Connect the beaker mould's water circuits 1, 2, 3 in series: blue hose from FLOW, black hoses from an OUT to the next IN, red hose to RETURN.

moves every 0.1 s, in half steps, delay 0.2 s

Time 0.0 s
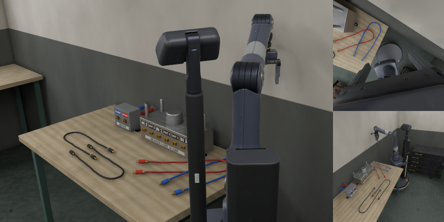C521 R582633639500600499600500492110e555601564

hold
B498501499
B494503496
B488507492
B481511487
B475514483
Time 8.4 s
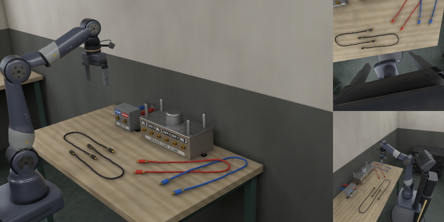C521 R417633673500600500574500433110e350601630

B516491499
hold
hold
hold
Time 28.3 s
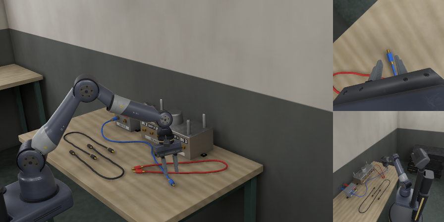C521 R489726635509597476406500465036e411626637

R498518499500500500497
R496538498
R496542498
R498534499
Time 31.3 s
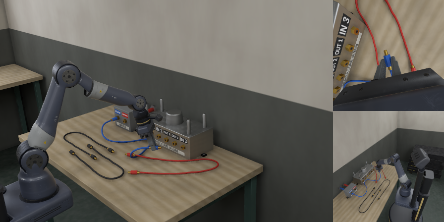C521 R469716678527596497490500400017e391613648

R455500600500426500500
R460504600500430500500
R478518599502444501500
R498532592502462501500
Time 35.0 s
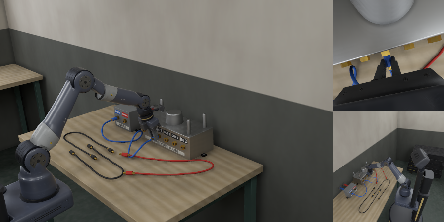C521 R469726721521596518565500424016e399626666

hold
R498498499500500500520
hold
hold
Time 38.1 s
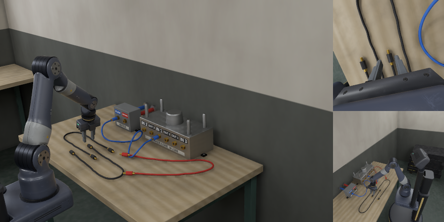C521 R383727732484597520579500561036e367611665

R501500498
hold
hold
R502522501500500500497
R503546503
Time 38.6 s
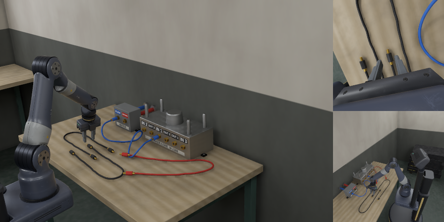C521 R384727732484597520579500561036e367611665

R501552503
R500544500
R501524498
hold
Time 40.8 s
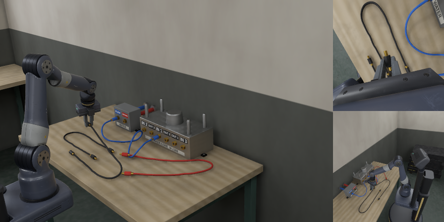C521 R388703731487596523588500548017e362605653

R604476440500540500500
R611490438498540499500
R613494437498540499500
R614494436499540497500
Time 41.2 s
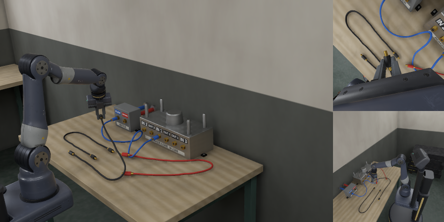C521 R411693718495596526599501516017e363603643

R612494435499540497500
R612494437498540499500
R612496437500540500500
R613496437500540500500
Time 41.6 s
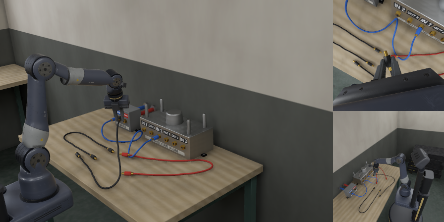C521 R433691706502597526599501489017e368604642

R613494437499540497500
R612494437499540497500
R609496438498540499500
R609508442500540500500
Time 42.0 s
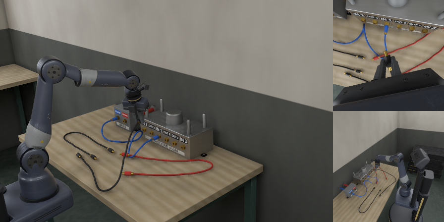C521 R461690690511597524590501456017e381608642

R606526449500540500500
R583564472498536499500
R557600498499528497500
R535616515501520498500
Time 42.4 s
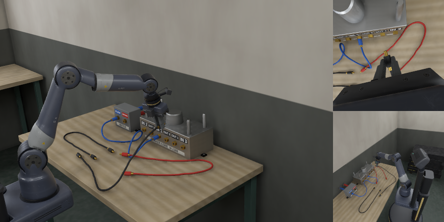C521 R483697680516597519573501432017e396615643

R524612521501512498500
R516590518500506500500
R510562513500502500500
R504532506
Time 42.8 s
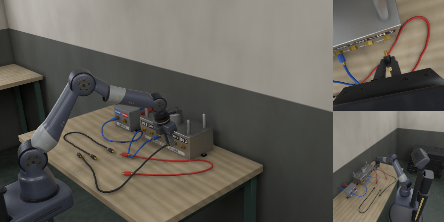C521 R489720683519597517565501424017e407625648

hold
hold
hold
hold
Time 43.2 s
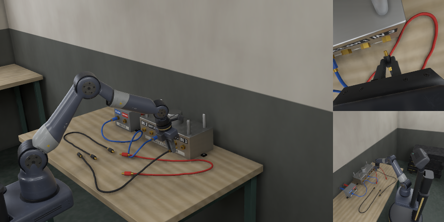C521 R490724684519597517565501424017e409626649

R496498500
hold
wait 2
R510498498
R523498497
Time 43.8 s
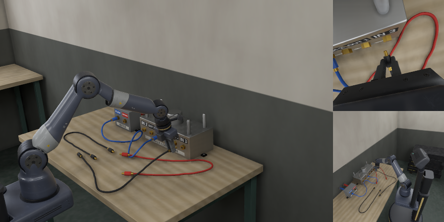C521 R490724684519597517565500424017e409626649

R524500499
R518500503
R515502506
R512506507
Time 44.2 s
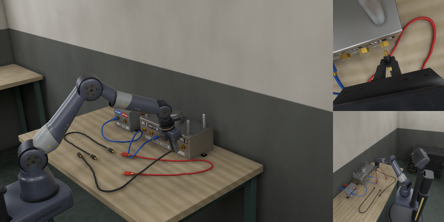C521 R495724685519597517565501424017e412629650

R510504507
R508498508
hold
hold
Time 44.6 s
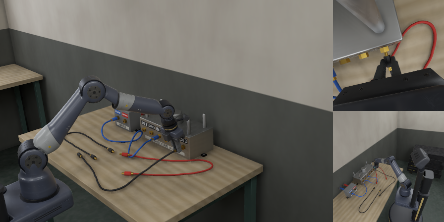C521 R497726686519597517565501424017e413631650

R503496503
hold
R505496504
R512496512503500497500
R521496518505500493500
R524494521505500493500
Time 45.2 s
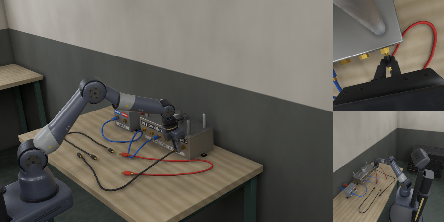C521 R498726687518597517565501424017e414633651

R527492524506500492500
R526492522
hold
hold
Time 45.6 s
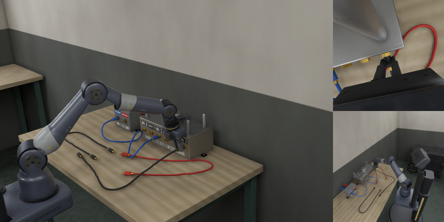C521 R499726688518597517565501424017e415634652

R508496506502500494500
R497498497501500498500
R493498495
hold
hold
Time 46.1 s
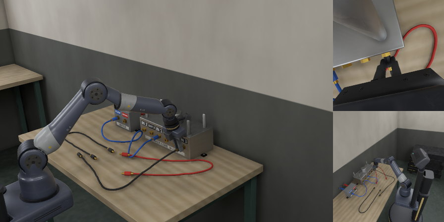C521 R499726688519597517565501424017e415633651

hold
R498498499 B500500500
hold
hold
hold
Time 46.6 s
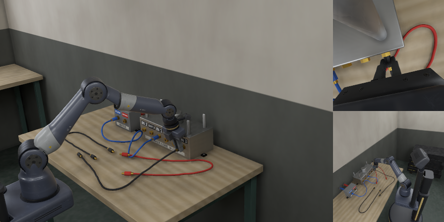C521 R499726688519597517565501424017e415633651

R498498499500500500519
hold
hold
hold
hold
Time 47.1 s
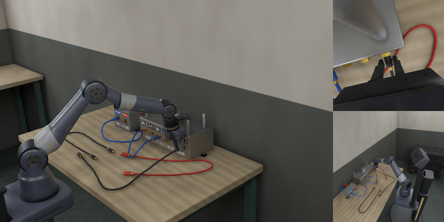C521 R499726688519597517565501424032e415633651

hold
R495488496
R491466492
R473450493500498500500
R439452500500494500500
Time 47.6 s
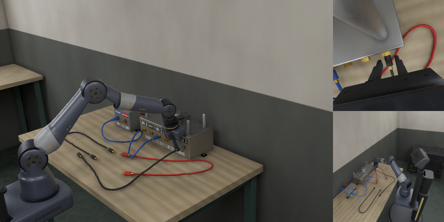C521 R498724687519597517565501424036e414633651

R408466511500486500500
R387486520500474500500
R378500522500462500500
R375506523500454500500
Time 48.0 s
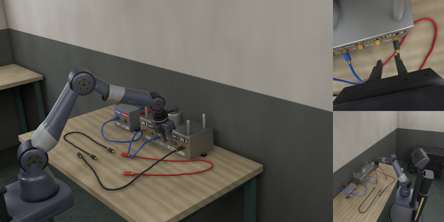C521 R484715688518597519571501430036e404622649

R375506523500450500500
R377504524500450500500
R375504523499450502500
R375506523499450502500
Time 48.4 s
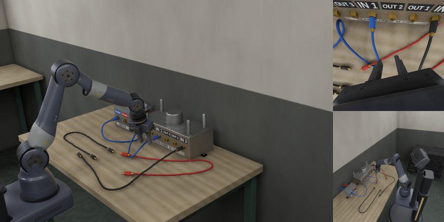C521 R453717694510596524593500462036e386611647

R377506524500450500500
R377506524500448500500
R375506523499448502500
R377506524499450502500
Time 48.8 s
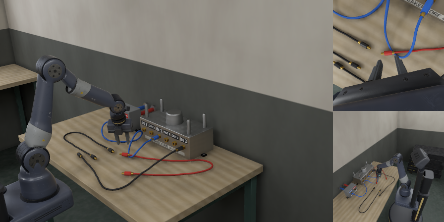C521 R425718699500597526600499500036e374606646

R377506524502452501500
R377506524502452501500
R380508523499458502500
R384518522499468502500
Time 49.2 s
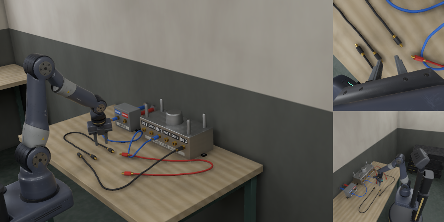C521 R398720704491597524593499537036e364603644

R398526520501480503500
R429528513
R457526510502498501500
R481514505
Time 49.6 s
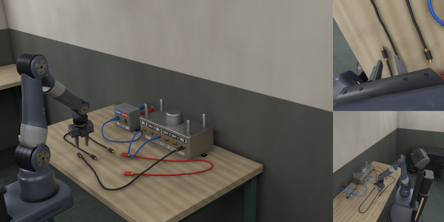C521 R377725708487597522586500552036e359603646

hold
hold
hold
hold
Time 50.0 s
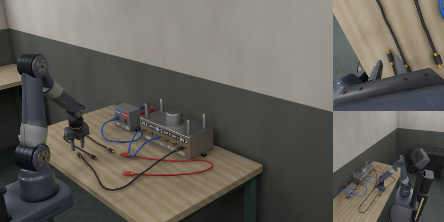C521 R374727709487597523585500552036e359603648

R503500499
R504500500
hold
R500500500
hold
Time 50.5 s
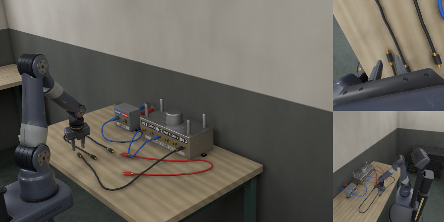C521 R375727709487596523586500552036e359604648

hold
R501524503500498500497
R502546505500496500500
R503552503
R503544499500498500500
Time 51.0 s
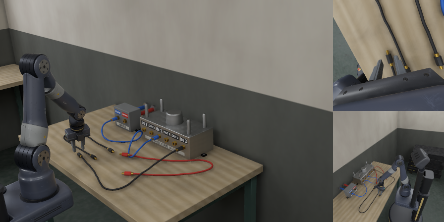C521 R375730709486597522585500553033e360604650

R501526498
hold
hold
R501502498500500500467
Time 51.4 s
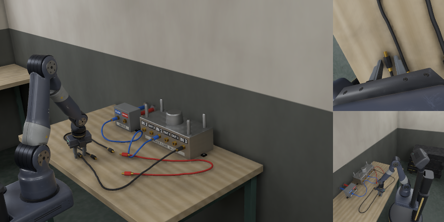C521 R375738710486597522584500554033e365607659

hold
R502502501
hold
R502502501
hold
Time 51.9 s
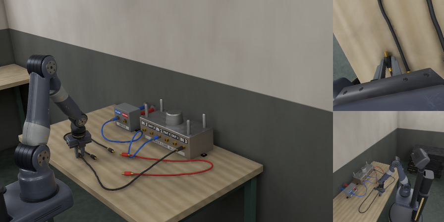C521 R375738709486597522584501554017e365607659

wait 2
R506478501
R518450499500502500500
R544428495500512500500
R571424491500524500500
R596444489500540500500
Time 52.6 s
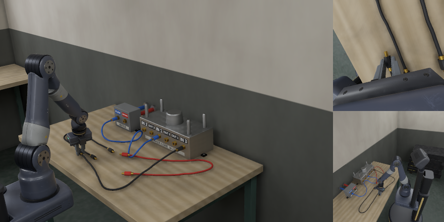C521 R377733710486597522585500553017e363606654

R614468488498554499500
R625484488498562499500
R625490486500564500500
R625492486501564498500
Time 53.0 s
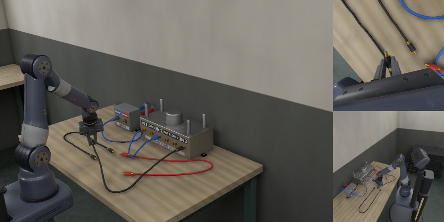C521 R397720708492597525596501527017e364604646

R626492484499566497500
R628492485498566499500
R625492486500564500500
R627494487501564498500
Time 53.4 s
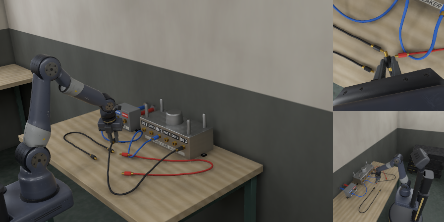C521 R424718705505597525598501478017e373606648

R624496490501562498500
R619508501500550500500
R607522515500534500500
R577532524499518497500
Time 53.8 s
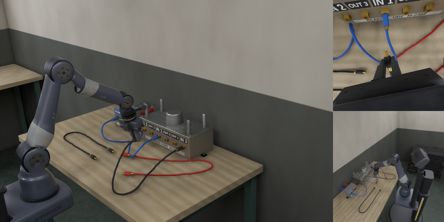C521 R452717702516597520577501436017e385611652

R548530525499506497500
R522518516
hold
hold
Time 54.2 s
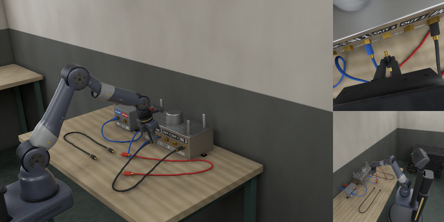C521 R469723706519597516565500424017e397621658

hold
hold
hold
hold
R496498498
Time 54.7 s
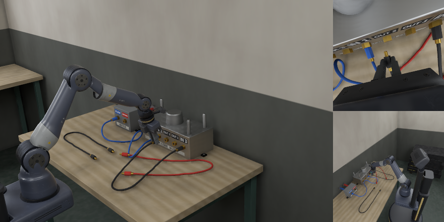C521 R470724707520597517566500424017e398621659

hold
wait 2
R512500497
R526500496
R525500498
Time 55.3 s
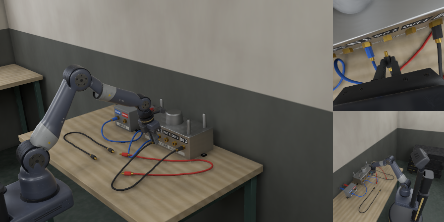C521 R470724707520597517566500425017e398621659

R518500503
R515504506
R514506508
R512502507
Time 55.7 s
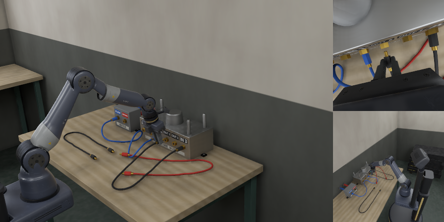C521 R475724707519597517566500425017e401624659

R508500508
R506496507
hold
hold
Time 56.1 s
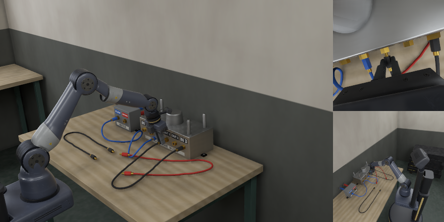C521 R478725709519597516565500424017e403627661

R507496505503500497500
R508496506504500495500
R508496506
hold
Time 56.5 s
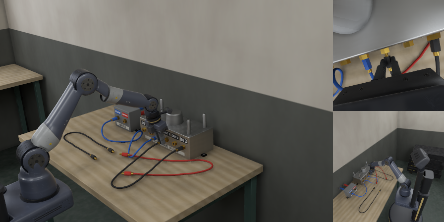C521 R478725709519597516565500424017e404627661

hold
R505496504
R505496504
R511496509503500497500
R518494514
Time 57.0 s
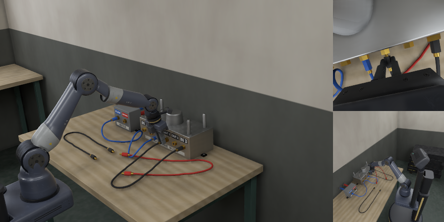C521 R478726709520597517565500424017e404627661

R523494518504500495500
R527492522506500492500
R527492522
hold
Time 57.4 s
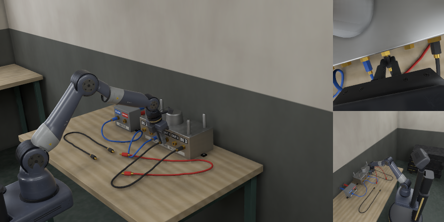C521 R479725710519597517566500425017e405628662

R521492518
hold
R520492515
R508496506504500495500
R497498497501500498500
R495498496
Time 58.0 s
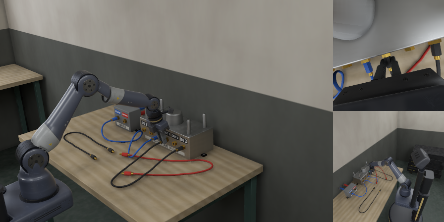C521 R480726711519597517566500424017e405629662

R495498496
hold
hold
R499498497 B500500500
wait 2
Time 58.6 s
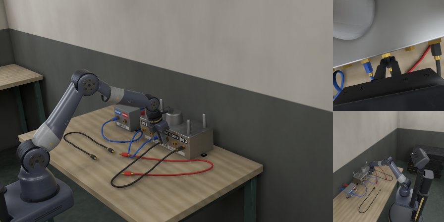C521 R480726711520597517565500424017e404627662

hold
R498498499500500500519
hold
hold
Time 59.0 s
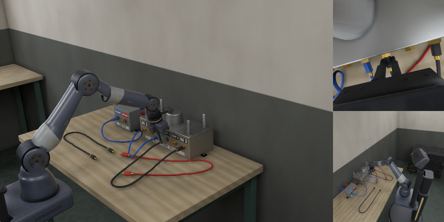C521 R480726711520597517566500424018e404628662

R499498497
R495488496
R491466492
R473450491500508500500
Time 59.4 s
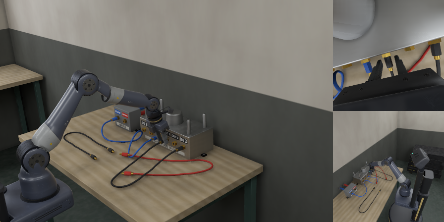C521 R479725710520597517565500424036e404627661

R440450498500524500500
R412464508500542500500
R401482512502562501500
R404496511501574503500
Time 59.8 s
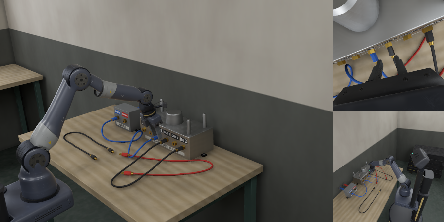C521 R468715710523597513551500414036e393618659

R406502512499578502500
R406502512500578500500
R403502513502580501500
R403502513502580501500
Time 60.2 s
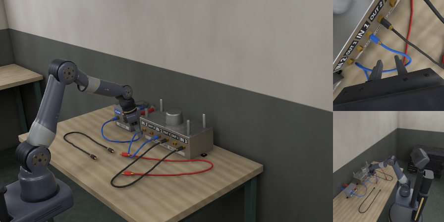C521 R449715713526597501504500400036e384614661

R404506511501580503500
R406514512501578503500
R406528512502572501500
R413542511500556500500
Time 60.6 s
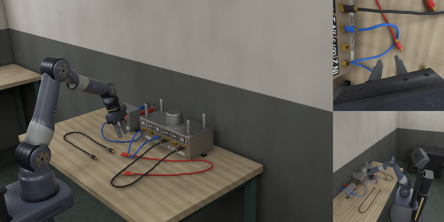C521 R425717716521597485441500419036e374613666

R439546507499532502500
R464538502
R485520500502502501500
hold
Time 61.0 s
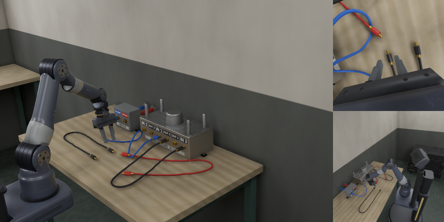C521 R411726718516596479422500438036e372615672

R501498498
hold
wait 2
R503498499
hold
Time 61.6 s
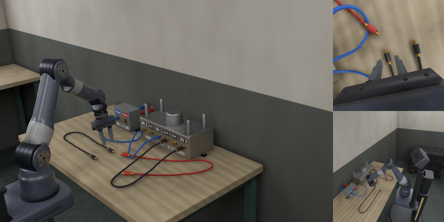C521 R411726718516597480421500438036e372615672

hold
hold
R505522498500500500497
R510546498500498500500
R508552497
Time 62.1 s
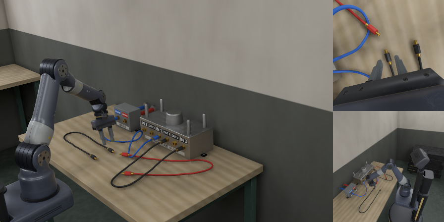C521 R411727718516597480422500438036e373616673

R503544499
R500526500
hold
R499498497
